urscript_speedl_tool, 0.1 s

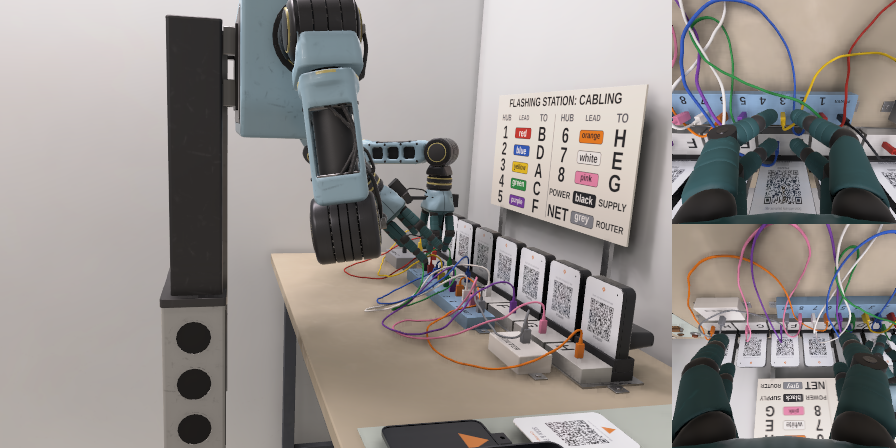R 165 228 1080, 69 71 14, -20 0 98, 112, tips 19 -66 131, 19 66 131, -19 66 131, -19 -66 131. L 247 284 1329, -1 100 0, -19 0 98, 12, tips 19 14 131, 19 -14 131, -19 -15 131, -19 15 131. Base. Camera 407, 1 18 98, 100 -3 0

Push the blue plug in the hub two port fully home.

speedl(in_tool([0.001, 0.003, -0.001, 0.00, 0.00, 0.00]), a=5) # right
rq_move(0) # right
set_thumb([0.000, 0.000, 0.000]) # right
set_index([0.000, 0.000, 0.000]) # right
set_middle([0.000, 0.000, 0.000]) # right
set_ring([0.000, 0.000, 0.000]) # right
speedl(in_tool([0.000, 0.064, 0.010, 0.00, 0.00, 0.00]), a=5) # left
rq_move(227) # left
set_thumb([0.000, 0.000, 0.000]) # left
set_index([0.000, 0.000, 0.000]) # left
set_middle([0.000, 0.000, 0.000]) # left
set_ring([0.000, 0.000, 0.000]) # left
set_base([0.000, 0.000, 0.00])
